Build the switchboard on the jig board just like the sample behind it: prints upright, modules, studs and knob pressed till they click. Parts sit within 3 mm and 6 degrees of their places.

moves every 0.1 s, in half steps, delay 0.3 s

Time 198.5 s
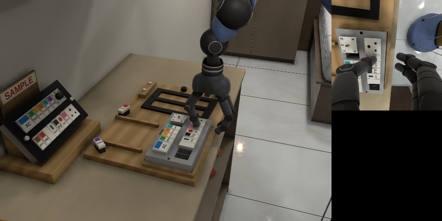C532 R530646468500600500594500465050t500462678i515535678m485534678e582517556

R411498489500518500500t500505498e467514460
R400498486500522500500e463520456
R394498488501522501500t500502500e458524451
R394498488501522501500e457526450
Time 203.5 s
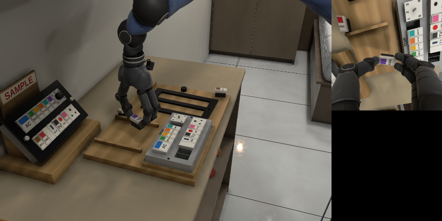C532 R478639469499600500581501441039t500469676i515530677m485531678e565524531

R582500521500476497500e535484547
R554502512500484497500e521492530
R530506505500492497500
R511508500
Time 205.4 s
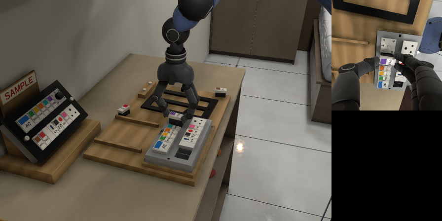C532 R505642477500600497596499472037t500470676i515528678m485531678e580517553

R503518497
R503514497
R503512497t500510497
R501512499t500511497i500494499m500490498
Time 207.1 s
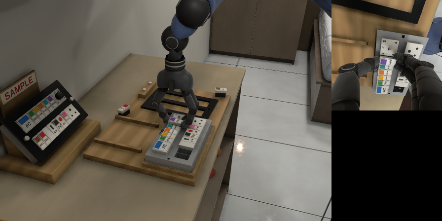C532 R505648477500600497596499473036t500471676i515528677m485531678e577521554

R503518497
hold
R504520499
R503520497499500501500e496508504
Re494508503
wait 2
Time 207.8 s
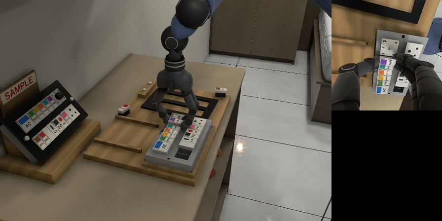C532 R505648477501600497596499473036t500471676i515528677m485531678e577521554

R501510499t500514496i500490498m500488497
R501498499t500505499i500496500m500496500
R501490499t500499500i500501500m500501500
R503480497t500498500i500502500m500501500
R507472496500500500500t500496500i500503500m500502500
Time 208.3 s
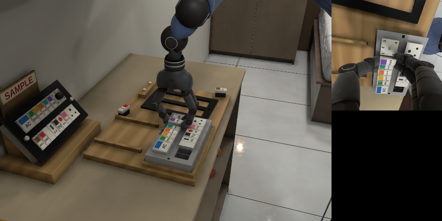C532 R505648477501600496596498473036t500471676i515528677m485532678e577520553

R516468493501500496500
R528476489502500493500
R540488487503500489500t500498500i500502500m500500499
R538496488503500489500t500498500
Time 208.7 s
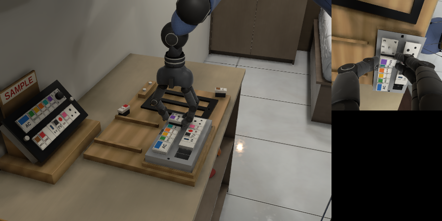C532 R505645477501600496596498473041t500469676i515530677m485534678e579518554

R528498489500500492500i500502501
R517502495500500494500i500502501m500500501
R507508499t500499501m500500501e494504494
R501518499
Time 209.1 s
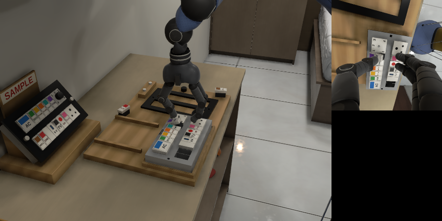C532 R512642475507600497596492473045t500466676i515532677m485534678e580516552

R500528497
R500540497t500497501
R503548497
R503552497t500493503
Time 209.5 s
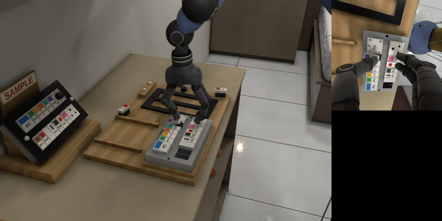C532 R514643475509600498596491473045t500467676i515534678m485534678e579517552

R506552497t500491505
Rt500489507
R510544496t500486508
R500500497500500500500t500484509
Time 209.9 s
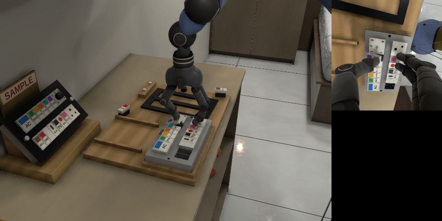C532 R513644475504600498596495472040t500472671i515534678m485534678e579518553

Rt500482509
Rt500494502
Rt500504498
Rt500506497
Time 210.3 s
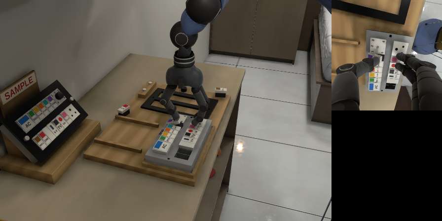C532 R512644475501600498596498472048t500464677i515534678m485534678e580517554

R503494497t500507497
R501484499t500506498
R499476499t500503498i500502500m500502500
R494474500500502500500t500500499
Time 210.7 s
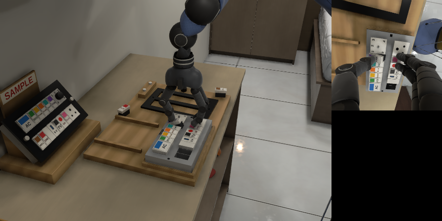C532 R512645475503600498596497472051t500460678i515534678m485534678e580518554

R486480503503506500500t500498500
R473488507504510501500
R472496508503510503500e492500486
R480500505503506503500e494500491
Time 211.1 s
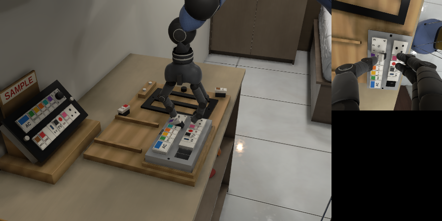C532 R511640475503600498596496471049t500464676i515536678m485536678e581516553

R494498500
hold
hold
hold
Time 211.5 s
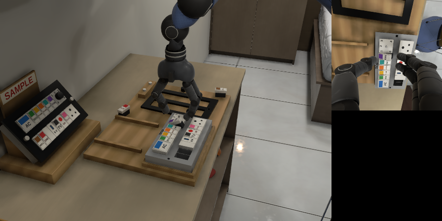C532 R506640477502600499594498466051t500463676i515536678m485536678e580515551

hold
hold
R499498499499500499500
R499498499497500494500
R496500501495500486500
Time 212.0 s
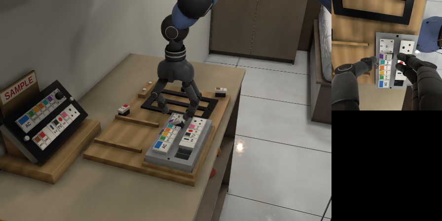C532 R506640477502600500594498466051t500463676i515536678m485536678e580515551

R491502503492500480500
R487506504488498473500
R487506504486498469500
R487506504486498466500
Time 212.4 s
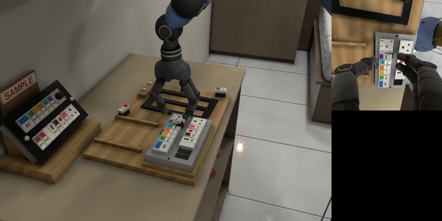C532 R505640478509600497594490466051t500463676i515536678m485536678e578517551

R487504504486496466500
R489504503486498469500
R489504503488498473500
R494504503490498479500
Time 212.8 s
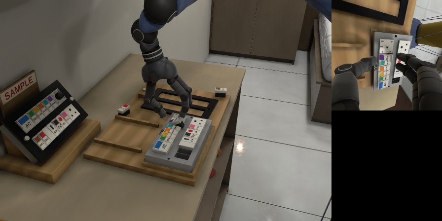C532 R502641479533593487589465470051t500463676i515536678m485536678e571523546

R497502500496500487500
R501502499499500496500
R507506496
R511512495
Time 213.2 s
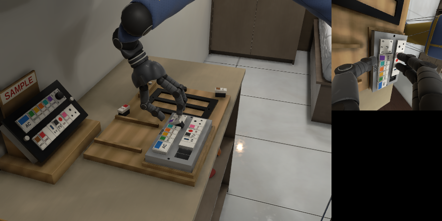C532 R501642480550584479581446476051t500463676i515536678m485536678e564528535

R511516492
R513516493
R511514495
R511512495
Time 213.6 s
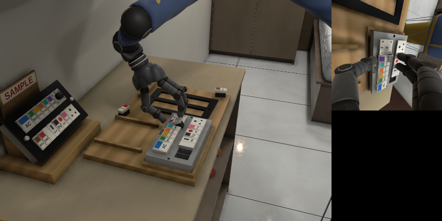C532 R502645479551584479580446476051t500463676i515536678m485536678e562530535

R511514495500500497500t500499501
R511514495
hold
Rt500498502
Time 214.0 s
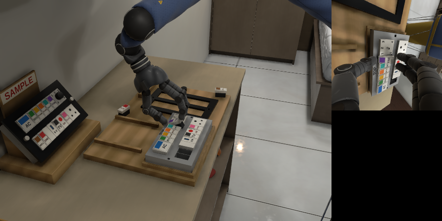C532 R502646479549585479581447475050t500463675i515536678m485536678e563531538

Rt500497502i500496500m500495500
Ri500495500m500494500
Rt500497501i500495500
Ri500495500m500495500
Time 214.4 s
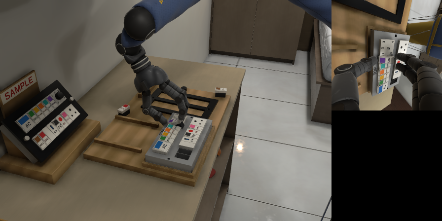C532 R502646479548585479581448475049t500464675i515536678m485535678e563531538

Rt500500501i500499500m500499500
Rt500503501i500498499m500497499
hold
hold
hold
